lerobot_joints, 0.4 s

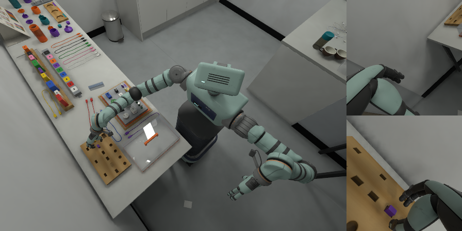R joints 63 40 -16 71 64 -93 48, 701 -296 67, -1 1 -100, 100 -4 -1, 37, tips 13 15 104, 20 65 105, 5 64 105. L joints -13 93 73 128 139 -117 79, 352 371 305, 0 0 -100, -100 0 0, 81, tips 13 10 103, 18 -89 104, 3 -90 105. Torso joints 166. Base. Camera 596 174 1019, -34 -28 -90, -72 69 6
{"right_j1.pos": 63.0, "right_j2.pos": 40.4, "right_j3.pos": -16.1, "right_j4.pos": 71.4, "right_j5.pos": 63.8, "right_j6.pos": -92.9, "right_j7.pos": 47.8, "right_grip.pos": 46, "right_thumb_x.pos": 12.7, "right_thumb_y.pos": 14.7, "right_thumb_z.pos": 104.2, "right_index_x.pos": 20.4, "right_index_y.pos": 64.6, "right_index_z.pos": 105.2, "right_middle_x.pos": 5.0, "right_middle_y.pos": 63.5, "right_middle_z.pos": 105.2, "left_j1.pos": -12.6, "left_j2.pos": 92.7, "left_j3.pos": 72.9, "left_j4.pos": 127.8, "left_j5.pos": 139.4, "left_j6.pos": -117.5, "left_j7.pos": 78.7, "left_grip.pos": 100, "left_thumb_x.pos": 12.7, "left_thumb_y.pos": 10.4, "left_thumb_z.pos": 103.3, "left_index_x.pos": 17.8, "left_index_y.pos": -89.1, "left_index_z.pos": 104.3, "left_middle_x.pos": 3.4, "left_middle_y.pos": -89.6, "left_middle_z.pos": 105.2, "t1.pos": 165.8, "forward.pos": 0.0, "left.pos": 0.0, "turn_left.pos": 0.0}

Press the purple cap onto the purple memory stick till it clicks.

{"right_j1.pos": 64.0, "right_j2.pos": 38.9, "right_j3.pos": -17.0, "right_j4.pos": 68.5, "right_j5.pos": 61.6, "right_j6.pos": -89.8, "right_j7.pos": 45.8, "right_grip.pos": 46, "right_thumb_x.pos": 12.8, "right_thumb_y.pos": 14.2, "right_thumb_z.pos": 104.5, "right_index_x.pos": 20.3, "right_index_y.pos": 64.7, "right_index_z.pos": 105.2, "right_middle_x.pos": 5.0, "right_middle_y.pos": 64.4, "right_middle_z.pos": 104.9, "left_j1.pos": -12.6, "left_j2.pos": 92.7, "left_j3.pos": 72.9, "left_j4.pos": 127.8, "left_j5.pos": 139.4, "left_j6.pos": -117.5, "left_j7.pos": 78.6, "left_grip.pos": 100, "left_thumb_x.pos": 12.7, "left_thumb_y.pos": 10.4, "left_thumb_z.pos": 103.3, "left_index_x.pos": 17.8, "left_index_y.pos": -89.1, "left_index_z.pos": 104.3, "left_middle_x.pos": 3.4, "left_middle_y.pos": -89.6, "left_middle_z.pos": 105.2, "t1.pos": 165.8, "forward.pos": 0.0, "left.pos": 0.0, "turn_left.pos": 0.0}
